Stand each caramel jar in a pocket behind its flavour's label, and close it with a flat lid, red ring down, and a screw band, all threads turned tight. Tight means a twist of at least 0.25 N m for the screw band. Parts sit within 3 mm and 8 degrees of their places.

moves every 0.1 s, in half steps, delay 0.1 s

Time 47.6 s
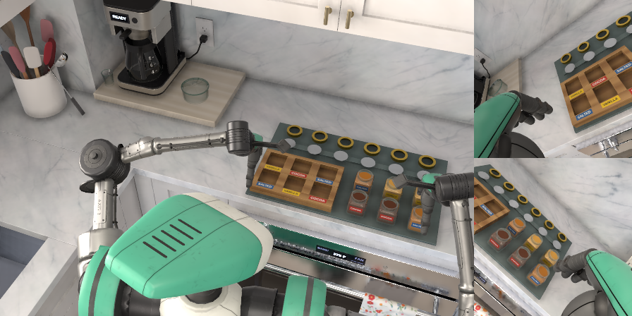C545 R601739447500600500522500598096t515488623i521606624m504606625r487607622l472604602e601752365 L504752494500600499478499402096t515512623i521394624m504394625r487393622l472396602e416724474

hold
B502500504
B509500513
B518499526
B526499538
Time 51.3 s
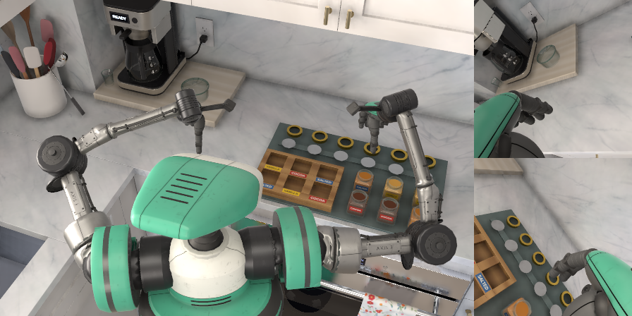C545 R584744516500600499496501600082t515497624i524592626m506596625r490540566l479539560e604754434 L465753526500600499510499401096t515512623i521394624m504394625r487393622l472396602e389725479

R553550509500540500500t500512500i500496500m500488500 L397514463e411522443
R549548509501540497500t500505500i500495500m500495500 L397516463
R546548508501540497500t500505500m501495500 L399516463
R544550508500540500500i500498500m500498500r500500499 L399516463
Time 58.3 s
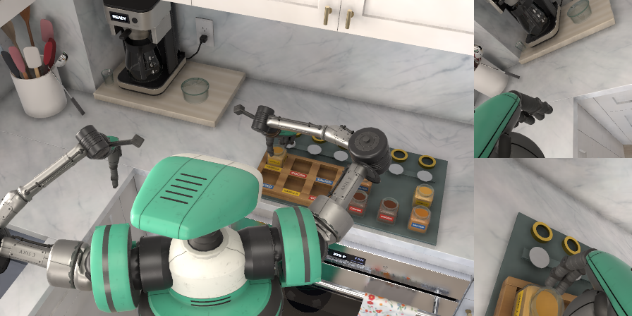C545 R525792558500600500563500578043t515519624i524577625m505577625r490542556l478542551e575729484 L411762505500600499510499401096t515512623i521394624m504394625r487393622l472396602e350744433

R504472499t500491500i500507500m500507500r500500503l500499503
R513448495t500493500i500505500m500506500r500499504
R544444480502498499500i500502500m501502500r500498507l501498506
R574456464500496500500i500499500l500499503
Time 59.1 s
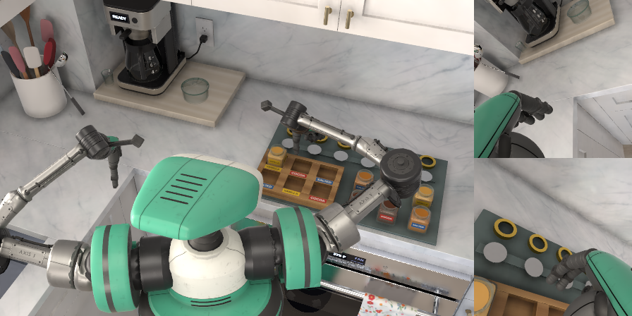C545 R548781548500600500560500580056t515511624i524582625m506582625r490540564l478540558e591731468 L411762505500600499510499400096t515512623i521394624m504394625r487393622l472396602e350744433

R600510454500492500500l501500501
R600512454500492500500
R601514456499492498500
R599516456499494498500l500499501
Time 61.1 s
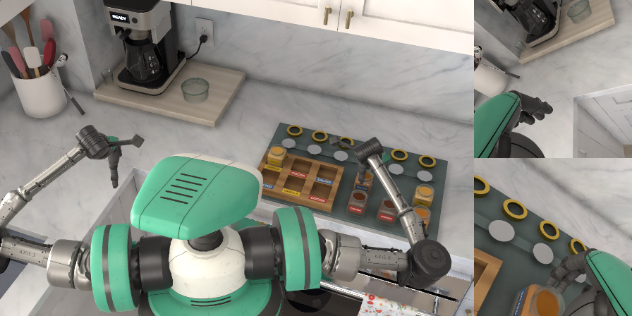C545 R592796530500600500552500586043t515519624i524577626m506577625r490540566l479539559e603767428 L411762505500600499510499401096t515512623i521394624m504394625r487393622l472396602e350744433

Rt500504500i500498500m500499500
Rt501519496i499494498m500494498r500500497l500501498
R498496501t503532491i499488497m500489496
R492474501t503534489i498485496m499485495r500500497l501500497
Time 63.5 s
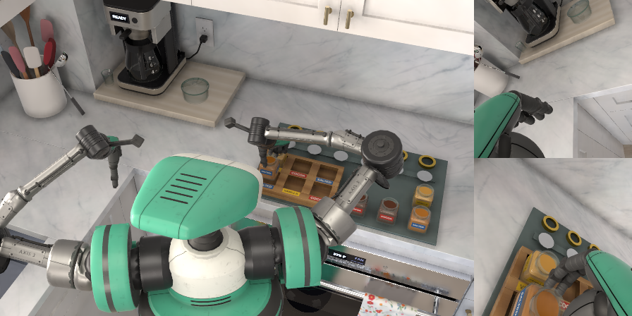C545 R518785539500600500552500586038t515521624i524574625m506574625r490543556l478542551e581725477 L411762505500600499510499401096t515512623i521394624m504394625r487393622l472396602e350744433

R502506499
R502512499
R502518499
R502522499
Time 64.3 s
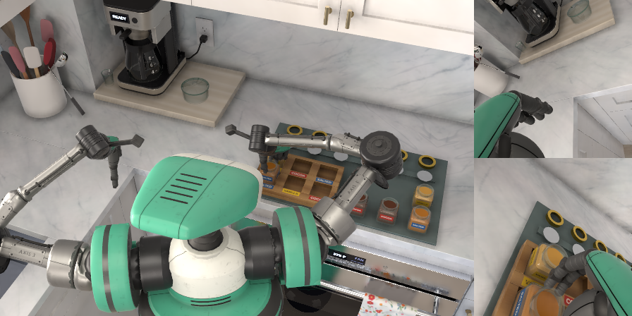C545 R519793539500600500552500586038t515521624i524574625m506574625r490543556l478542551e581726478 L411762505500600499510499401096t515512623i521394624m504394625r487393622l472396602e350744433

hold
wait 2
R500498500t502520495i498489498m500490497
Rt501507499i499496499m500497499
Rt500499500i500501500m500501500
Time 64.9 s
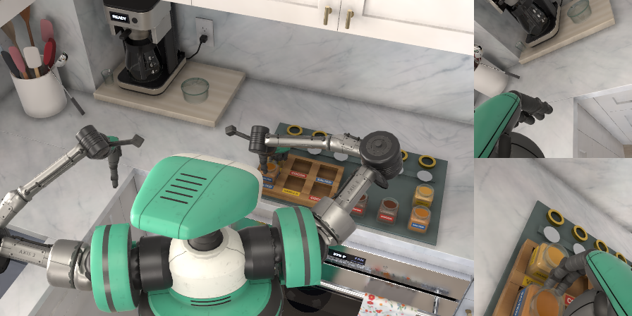C545 R519793539500600501552500586038t515521624i524574625m506574625r490543556l478542551e581727478 L411762505500600499510499401096t515512623i521394624m504394625r487393622l472396602e350744433

Rt500499500m500501500
Rt500499500i500502500m500502500
R502492499t500499500i500502500m500502500
R506470498t500494500i500506500m500505500r500499501l500499501
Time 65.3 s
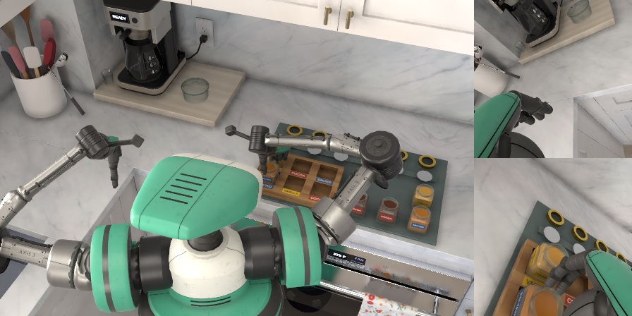C545 R519792539500600501552500586043t515518624i524576626m506576625r490543556l478542551e581727478 L411762505500600499510499401096t515512623i521394624m504394625r487393622l472396602e350744433

R512448493t500491500i500506500m500506500r500499502
R541446479t500494500m500504500r500498506l501498505
R571456463t500498500r500499504e563530432
R593476452500502500500r500498506l500499503
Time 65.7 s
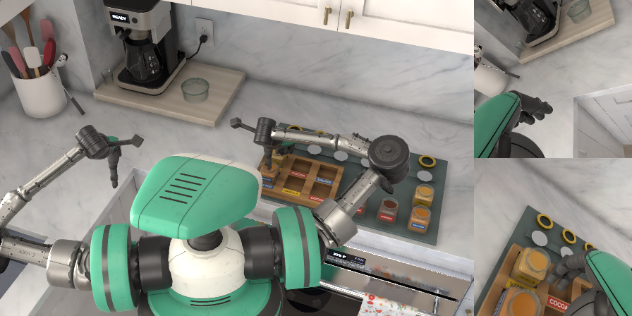C545 R525783537500600501552500585056t515511625i524582626m506582625r490541560l479540554e584725473 L411762505500600499510499400096t515512623i521394624m504394625r487393622l472396602e350744433

R600494449r500499505l500500502
R600504449500502500500
R598508448l500500502
R598510448499502498500r500500501
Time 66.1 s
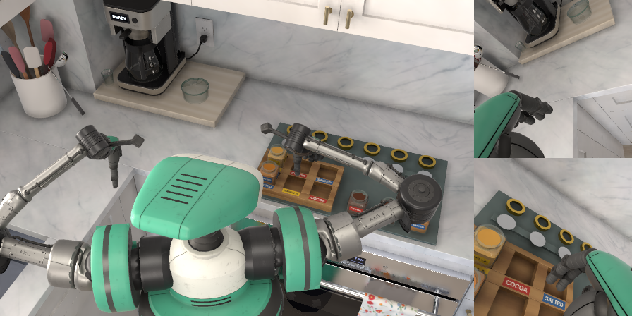C545 R546782526499600501553500585056t515511624i524582626m506582625r490540565l478539557e599740454 L411762505500600499510499400096t515512623i521394624m504394625r487393622l472396602e350744433

R599512450499504498500l500500502
R600514449e498606404
R599516450499502496500
R592518455499502496500
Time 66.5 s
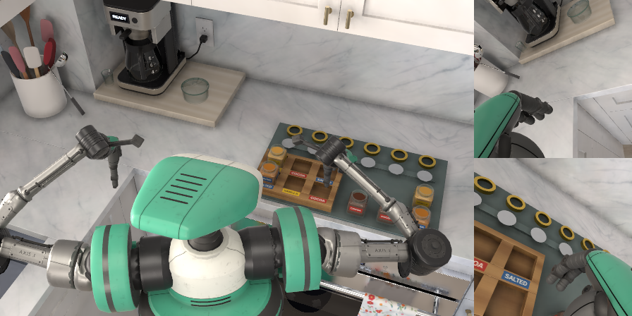C545 R566784516499600501554500584056t515511624i524582626m506582625r490540566l478539559e604763434 L411762505500600499510499401096t515512623i521394624m504394625r487393622l472396602e350744433

R578516463
R559516470499502498500
R541516479
R522510489
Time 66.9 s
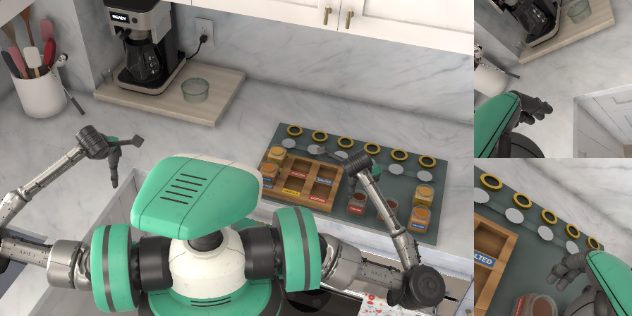C545 R581788509500600500555500583056t515511624i524582626m506582625r490540566l478539559e599778419 L411762505500600499510499401096t515512623i521394624m504394625r487393622l472396602e350744433

hold
hold
hold
hold
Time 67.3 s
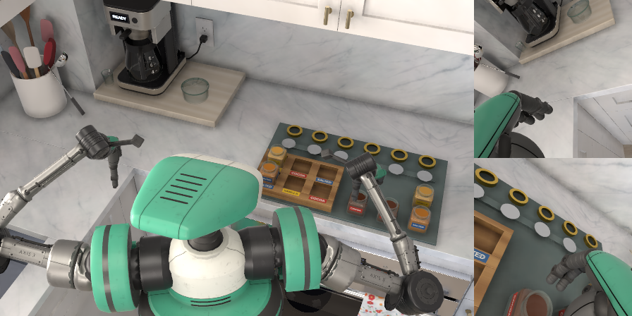C545 R583789508500600500555500583056t515511624i524582626m506582625r490540566l478539559e598780416 L411762505500600499510499401096t515512623i521394624m504394625r487393622l472396602e350744433

R503520503
R505538507t500503500i500497500m501497500
R504540505t500504500i499498500m500498500
R501526502t501513499i499494500m500494499r500500498l501500499
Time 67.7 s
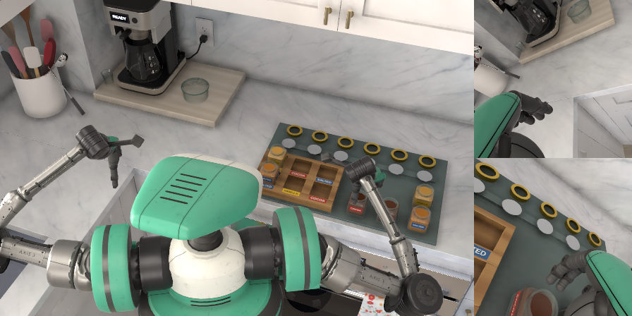C545 R584794509500600500555500583053t515513625i524581626m506581625r490540566l478539559e597780415 L411762505500600499510499401096t515512623i521394624m504394625r487393622l472396602e350744433

R500514500t500504500i500496500m500496500r499500500l501500501
R500506500t500504500i500491500m500491500
R500502500t500497500i500495500m500496501r500500501l500500501
Rt500504500i500498500m500499500
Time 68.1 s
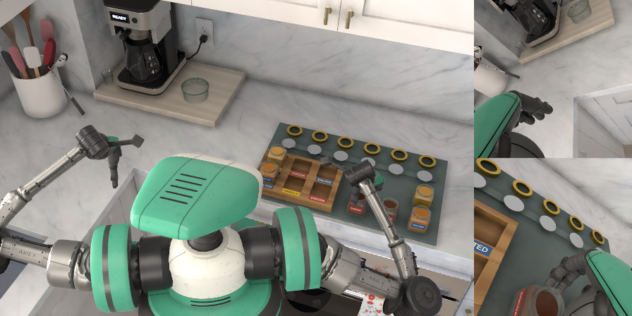C545 R584797509500600500555500583041t515518624i524575626m506574625r490540566l479539560e596781413 L411762505500600499510499401096t515512623i521394624m504394625r487393622l472396602e350744433

Rt501519496i499494498m500495498r500500498l500500498
R500498500t503532491i499488497m500490496r500500497
R496476506t503534489i498485496m500486495r500500497l501500497e510484515
R487452516t503534489i498482496m500484495r500500497
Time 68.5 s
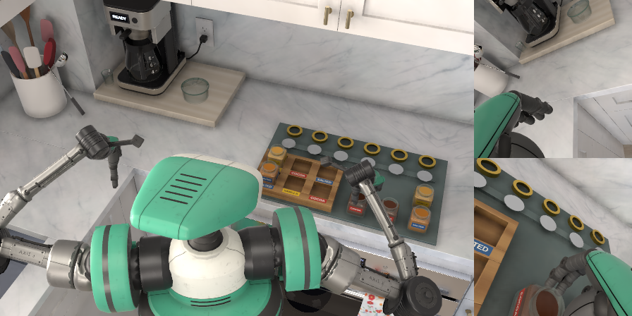C545 R584796509500600500555500583038t515521624i524574625m506574625r490540564l479539558e596781413 L411762505500600499510499401096t515512623i521394624m504394625r487393622l472396602e350744433

R467438537t503533489r500500497l501501498
R451438554r500500497l501500498
R437452570498500501500t503533489r500500497l500500498
R433468574t503532490i498483496l500500498
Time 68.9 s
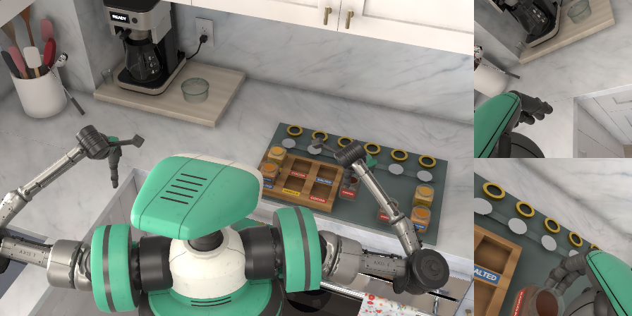C545 R576785518500600500555500583038t515521624i524574625m506574625r490540560l479540555e602772426 L411762505500600499510499401096t515512623i521394624m504394625r487393622l472396602e350744433

R430482577t503531490i498484496m499485495r500501497l500500498
R430490577501502502500t503530491m499486496l500501498
R430498578t503529491i498485497l500501498
R430504578r499501499e465416589
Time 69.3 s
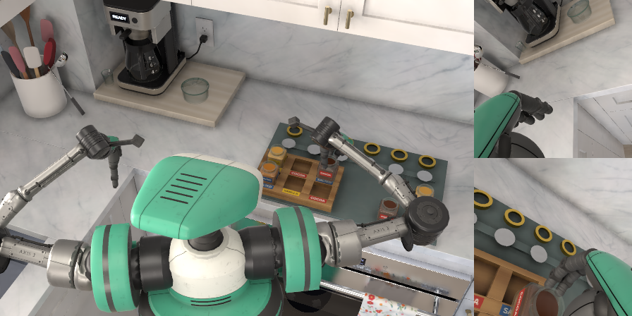C545 R561781534500600499556501583038t515521624i524574625m505574625r490541557l479540552e603749446 L411762505500600499510499401096t515512623i521394624m504394625r487393622l472396602e350744433

R436508571t503528492l500501499e459434581
R445512561e460452568
R462512545t502527492m501487496r500502499e468472549
R473514530i498486497
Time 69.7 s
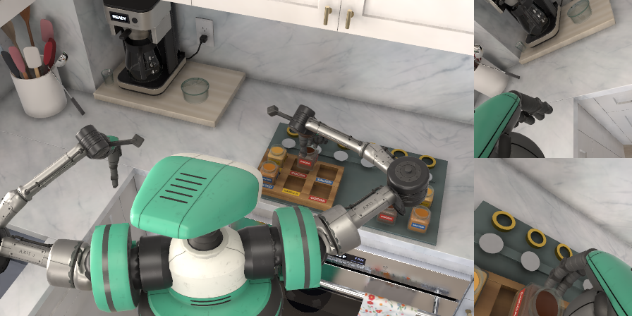C545 R548783548500600499556501583038t516521624i524574625m505573625r490542557l478541551e594733463 L411762506500600499510499401096t515512623i521394624m504394625r487393622l472396602e350744433

R487508516m500488496
hold
Rt502526493
hold
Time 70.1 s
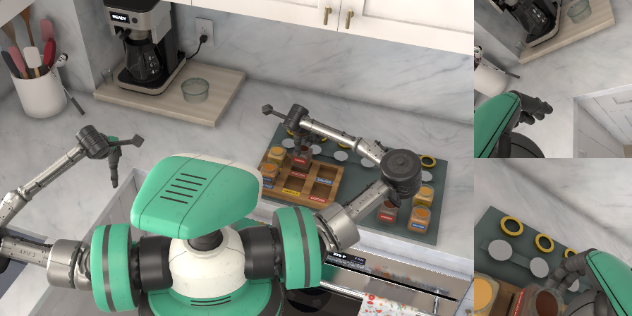C545 R545785551500600500556500583038t516521624i524574625m506574625r490543556l478541551e591732467 L411762505500600499510499401096t515512623i521394624m504394625r487393622l472396602e350744433

hold
hold
R500506496502498499500
R501512493504494499500t501527492
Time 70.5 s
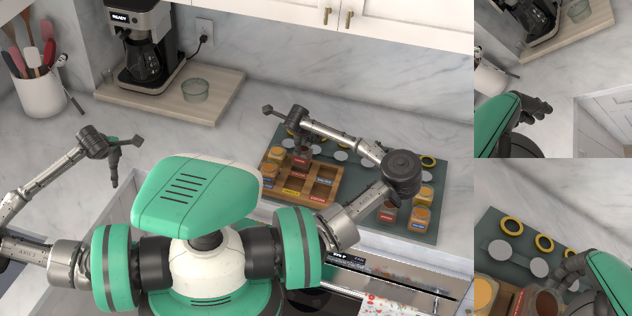C545 R545785551500600500556500583038t516521624i524574625m506574625r490543556l478541551e591732467 L411762505500600499510499401096t515512623i521394624m504394625r487393622l472396602e350744433

R502520495
R501522497t502528492i499485497m500487496
R499526498
R499524498
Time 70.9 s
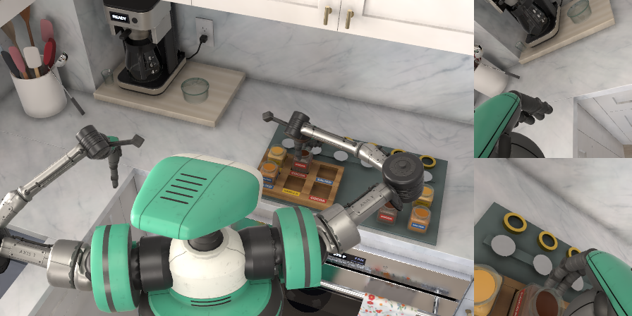C545 R546790550500600501554499584038t515521624i524574625m506574625r490543556l478541551e592733466 L411762505500600499510499401096t515512623i521394624m504394625r487393622l472396602e350744433

R500514500
hold
hold
hold
Rt501521495i498489498m500490497
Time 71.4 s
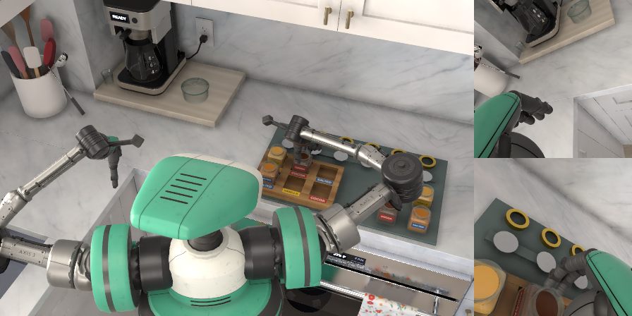C545 R546793550501600501554498584039t515520624i524574626m506574625r490543556l478541551e592734467 L411762505500600499510499401096t515512623i521394624m504394625r487393622l472396602e350744433

Rt500507499i499496499m500497499
Rt500499500i500501500m500501500
Rt500499500i500501500m500501500
Rt500499500i500502500m500502500
R501494497t500499500i500502500m500502500
R504470499t500494500i500505500m500505500r500499501l500499501
R511446496t500492500i500506500m500506500r500500503l501498503
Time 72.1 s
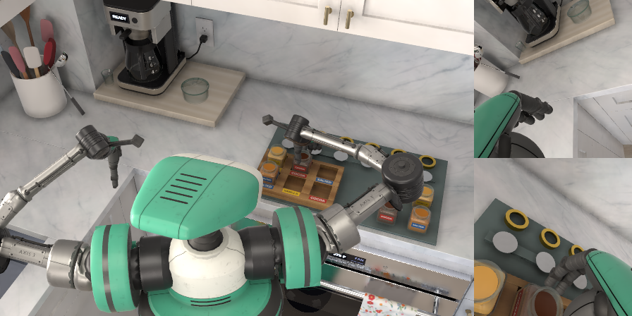C545 R546792550501600501554499584044t515518624i524577626m506577625r490543556l478541551e592734466 L411762505500600499510499401096t515512623i521394624m504394625r487393622l472396602e350744433

R538438483500502500500t500494500m500504500r500499504l501498505
R569448468500504500500t500498500r500497504l500500504
R593468459500506500500i499500500r500498505l500500503
R603488455498508501500r500499505
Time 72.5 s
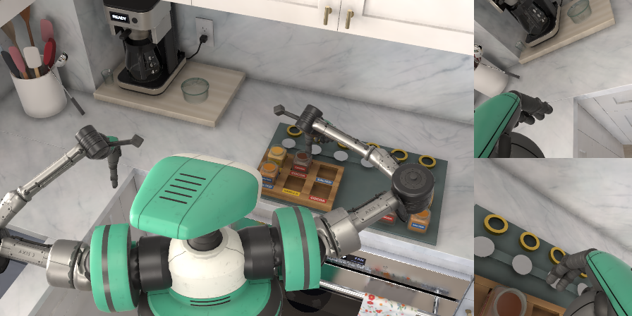C545 R556780546500600502556498583056t515511624i524582626m506581625r490540561l478540556e597736459 L411762505500600499510499400096t515512623i521394624m504394625r487393622l472396602e350744433

R603500455497510499500l500500502
R603504455499510498500r500500502
R603506455499512498500r500500501l500500502
R603508455499514498500r500500501e505568442
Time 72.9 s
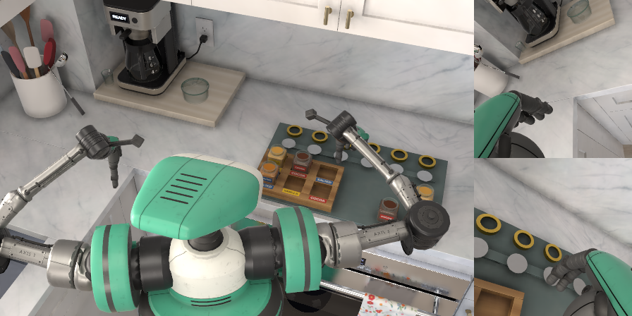C545 R578780536500600501561499579055t515511625i523582626m506581625r490540565l478540558e603751444 L411762505500600499510499400096t515512623i521394624m504394625r487393622l472396602e350744433

R605510456499514498500
R606512453499514498500l501499501
R603510455499512498500
R603514455497512499500
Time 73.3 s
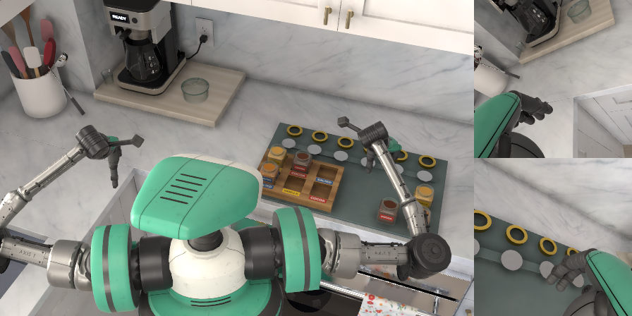C545 R600782527500600501568500573055t515511625i523582626m506581625r490540566l479539560e603765432 L411762505500600499510499401096t515512623i521394624m504394625r487393622l472396602e350744433

R603516455499510498500
R603516455499510498500
R592516461
R579514466499504498500e492514480
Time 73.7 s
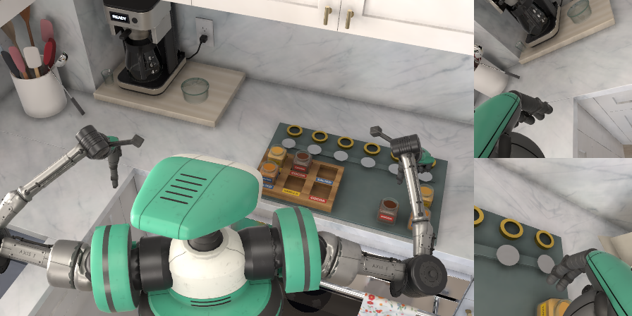C545 R622786518500600500573500568055t515511625i523582626m506582625r490540566l479539560e601774424 L411762505500600499510499401096t515512623i521394624m504394625r487393622l472396602e350744433

R559514474e494508481
R542514481
R522510489
hold
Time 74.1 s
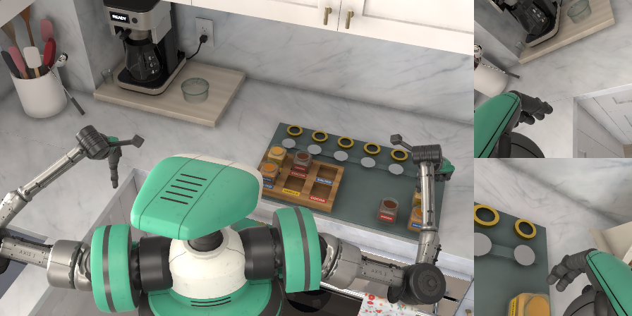C545 R633789514500600500574500568055t515511625i523582626m506581625r490540566l479539560e600777421 L411762505500600499510499401096t515512623i521394624m504394625r487393622l472396602e350744433

hold
hold
hold
R500518500
R502536499t500503500i500497500m500497500
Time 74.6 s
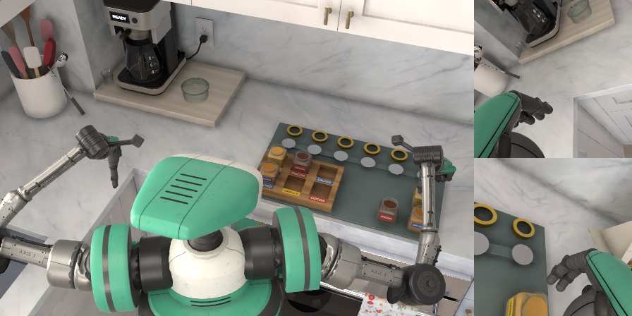C545 R633789513500600500574500567055t515511625i523582626m506581625r490540566l479539560e600777420 L411762505500600499510499401096t515512623i521394624m504394625r487393622l472396602e350744433

R502536499t500504500i500498500m500498500
R500524500t501513499i500494499m500494499r500500498l500501498
R498514501t500504500i500496500m500496500r499500500l500501500
Rt500504500i500495500m500492500r500500501
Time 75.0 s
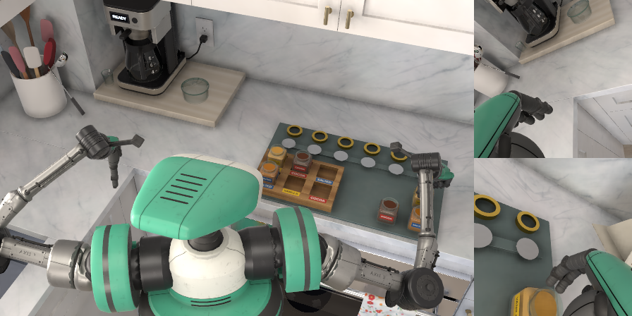C545 R634796513500600500574500567043t516519624i523577625m506577625r490540565l479539559e599779419 L411762505500600499510499401096t515512623i521394624m504394625r487393622l472396602e350744433

R500502500t499498500i500496500m500501500r500500501l500500501
R500502500501502502500t500505499i500498499m500498499
Rt501520496i499493499m500493498r500500497l500500498
R500496500500500500500t503532491i499487497m500487496
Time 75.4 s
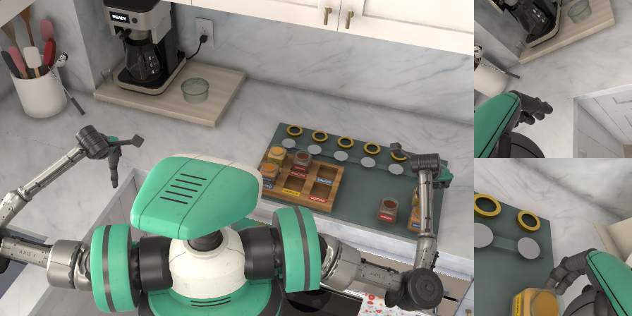C545 R633796513500600500574500567041t515519624i524575625m506575624r490540566l478539560e598780419 L411762505500600499510499401096t515512623i521394624m504394625r487393622l472396602e350744433

R496474500t503533490i499485497m500485496r500500497l501500497
R486448503t503533489i498483496m500483495r500500497l501501497
R462428508i498482496r500500497
R439424514r500500497l501501498e513470523
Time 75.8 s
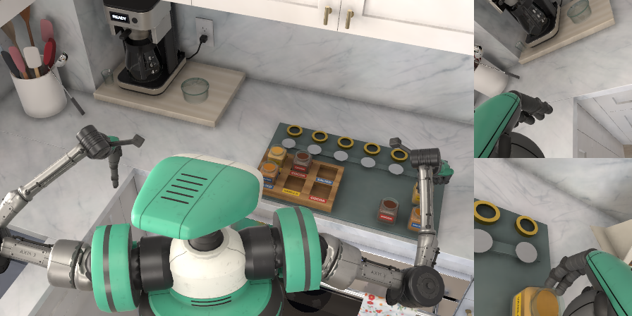C545 R632790514500600500574500567038t515522624i524575625m506575625r490540562l479540556e599779420 L411762505500600499510499401096t515512623i521394624m504394625r487393622l472396602e350744433

R419434517r500500497l500500498e514468525
R407450520e512470525
R401468522t503532489i498484496r500501497l500500498e511472528
R399476523t503531490m500484496l500501498e510468530
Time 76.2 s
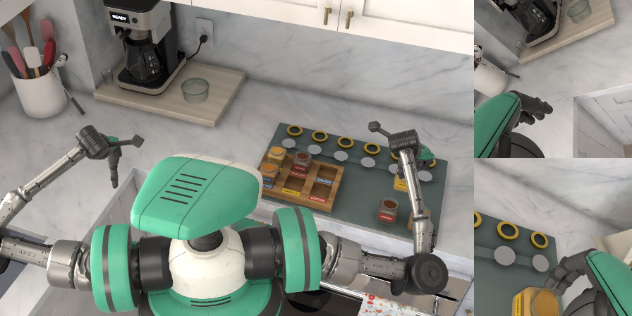C545 R614778517501600500574499567038t515522624i524574625m506575625r490540559l479540553e601773425 L411762505500600499510499401096t515512623i521394624m504394625r487393622l472396602e350744433

R397486522499500503500e510466535
R397488522t503530491i497485497m500485496r500501499l500501499e510460535
R394496521t503529491e510454535
R397498522t503528491r500501499l500500499
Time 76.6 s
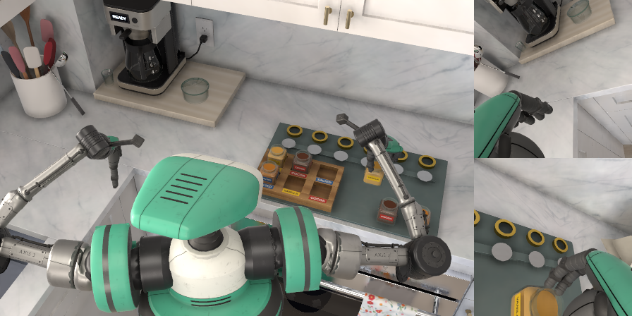C545 R593776521501600500575499567038t515522624i524574625m506575625r490541557l478542552e603766432 L411762505500600499510499401096t515512623i521394624m504394625r487393622l472396602e350744433

R397504522t503527492i498486497m500486495r499501499
R397506522
R396510520499500503500
R399512521
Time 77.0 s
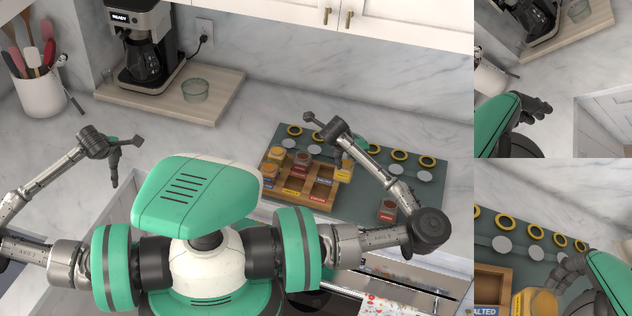C545 R571777526501600500575499567038t516521624i524574625m506575625r490542556l478542551e604753442 L411762505500600499510499401096t515512623i521394624m504394625r487393622l472396602e350744433

R399514521
R400516520e465432574
R410518518
R424520515
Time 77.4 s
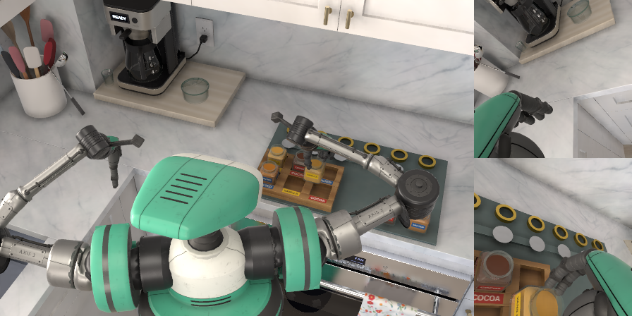C545 R550781530501600500575499566038t516521624i524574625m506575625r490542556l478542551e598737456 L411762505500600499510499401096t515512623i521394624m504394625r487393622l472396602e350744433

R446520511
R464518508
R482510503
hold
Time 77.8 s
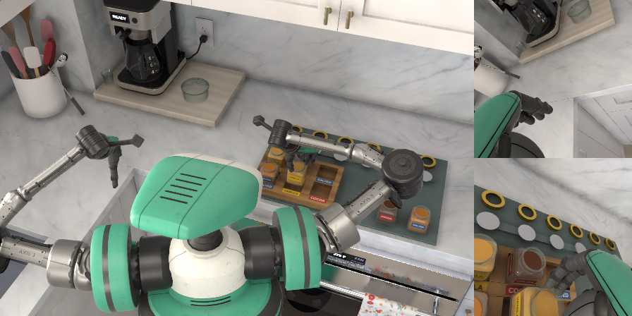C545 R539785532501600500575499567038t516521624i524574625m506575625r490542556l478542551e591730466 L411762505500600499510499401096t515512623i521394624m504394625r487393622l472396602e350744433

R500498500
hold
R500498500
R499504498500502500500
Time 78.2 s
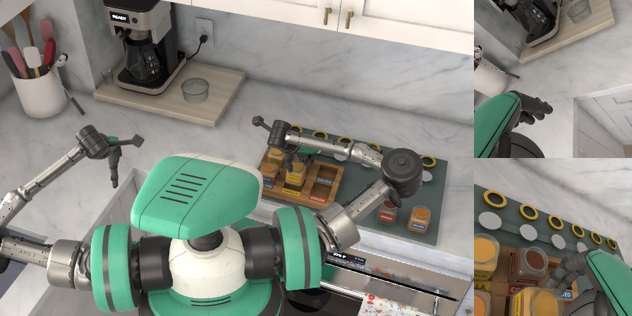C545 R539785532500600500575500567038t516521624i524574625m506574625r490542556l478542551e591730467 L411762505500600499510499401096t515512623i521394624m504394625r487393622l472396602e350744433

R499512496500504500500
R499518496
R499522498
R499526498
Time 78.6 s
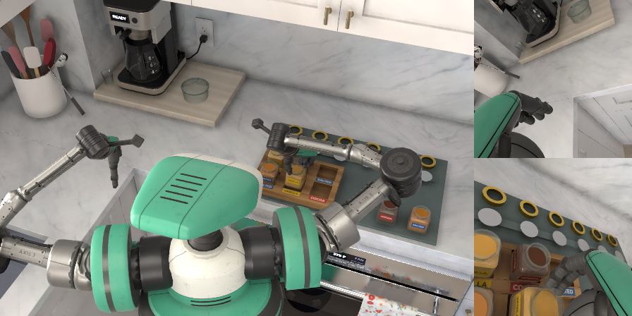C545 R539789532500600500576500565038t516521624i524574625m506574625r490542556l478542551e591730467 L411762505500600499510499401096t515512623i521394624m504394625r487393622l472396602e350744433

R499524498
R499514498
hold
hold
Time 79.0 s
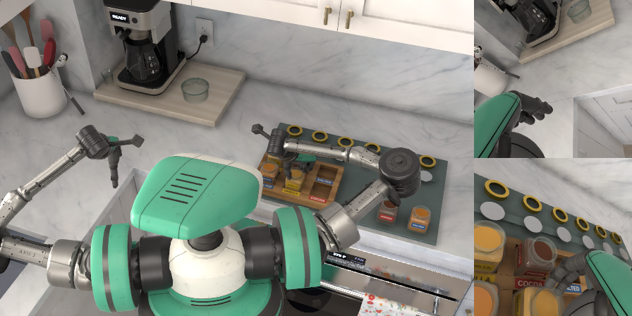C545 R538793532500600501576499565038t516521624i524574625m506574625r490542556l478542551e590731468 L411762505500600499510499401096t515512623i521394624m504394625r487393622l472396602e350744433

Rt502521495i499489498m500490497r500501500
Rt500507499i500496500m500496500r500501500
Rt500499500i500501500m500501500r500499500
Rt500499500i500502500r500499500
Rt500499500i499502500m500502500
R502494499t500499500i500502500m500502500
